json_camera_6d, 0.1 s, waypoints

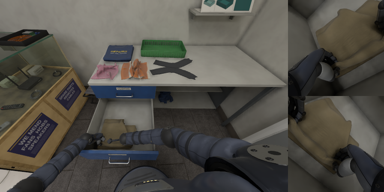R -145 386 830, 2 86 50, -15 -50 86, 6, tips 16 44 119, 21 66 124, 4 64 124, -12 67 121, -27 69 110. L -344 385 831, 3 86 50, -2 50 -86, 11, tips 16 -40 120, 20 -66 124, 4 -66 124, -12 -67 121, -28 -69 109. Base. Head -14 49. Camera 924, 0 -66 -75
{"right": {"position": [-0.145, 0.386, 0.830], "rotation": [-0.989, 0.090, -0.118, -0.148, -0.496, 0.856], "gripper": 0.006, "thumb": [0.016, 0.044, 0.119], "index": [0.021, 0.066, 0.124], "middle": [0.004, 0.064, 0.124], "ring": [-0.012, 0.067, 0.121], "little": [-0.027, 0.069, 0.110]}, "left": {"position": [-0.344, 0.385, 0.831], "rotation": [0.999, -0.018, -0.028, -0.015, 0.504, -0.863], "gripper": 0.011, "thumb": [0.016, -0.040, 0.120], "index": [0.020, -0.066, 0.124], "middle": [0.004, -0.066, 0.124], "ring": [-0.012, -0.067, 0.121], "little": [-0.028, -0.069, 0.109]}, "base": [0.000, 0.000, 0.000], "head": [-0.250, 0.851]}

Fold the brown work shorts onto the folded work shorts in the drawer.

{"right": {"position": [-0.145, 0.392, 0.824], "rotation": [-0.990, 0.079, -0.116, -0.140, -0.466, 0.874], "gripper": 0.016, "thumb": [0.015, 0.034, 0.123], "index": [0.021, 0.068, 0.125], "middle": [0.004, 0.063, 0.124], "ring": [-0.013, 0.062, 0.121], "little": [-0.028, 0.064, 0.110]}, "left": {"position": [-0.344, 0.391, 0.826], "rotation": [0.999, -0.018, -0.028, -0.015, 0.504, -0.864], "gripper": 0.019, "thumb": [0.015, -0.033, 0.123], "index": [0.021, -0.068, 0.125], "middle": [0.004, -0.066, 0.125], "ring": [-0.012, -0.063, 0.121], "little": [-0.028, -0.065, 0.109]}, "base": [0.000, 0.000, 0.000], "head": [-0.261, 0.846]}
